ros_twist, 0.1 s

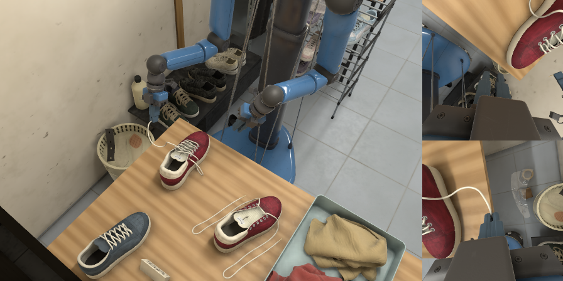R 489 -267 894, 42 16 -89, -5 -98 -20, 3. L 359 46 921, 19 -43 -88, 47 -75 47, 13. Base. Camera 1162 424 2039, -50 -31 -81, -55 84 2

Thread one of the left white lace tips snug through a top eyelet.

right_twist: {linear: {x: -0.030, y: 0.116, z: 0.130}, angular: {x: 0.14, y: 0.68, z: -1.19}}
right_gripper: {position: 0.000}
left_twist: {linear: {x: 0.000, y: 0.000, z: 0.000}, angular: {x: 0.00, y: 0.00, z: 0.00}}
left_gripper: {position: 0.013}
cmd_vel: {linear: {x: 0.000, y: 0.000}, angular: {z: 0.00}}
